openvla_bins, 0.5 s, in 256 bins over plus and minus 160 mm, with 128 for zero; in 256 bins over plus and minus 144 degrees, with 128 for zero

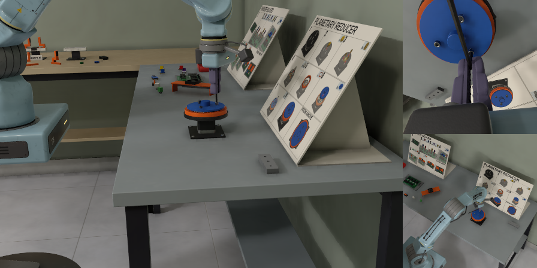R 33 -110 1173, 3 96 29, 46 -27 85, 3. Camera 349, -2 -96 -29

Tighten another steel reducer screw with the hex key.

128 127 126 128 128 128 0
